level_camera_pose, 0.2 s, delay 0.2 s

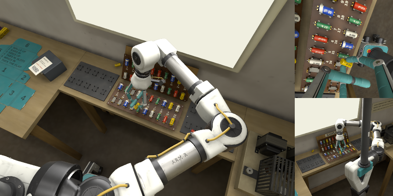R -59 816 398, -13 98 -17, -59 -22 -78, 40, tips 0 53 154, 11 7 199, -13 5 199. Base. Camera 873, -2 88 47, 100 2 0
R485704350487598483441478422040t500500500i500500500m500500500 B500500500

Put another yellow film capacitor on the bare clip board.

R478707354490597478464475410025i492499498m508499498
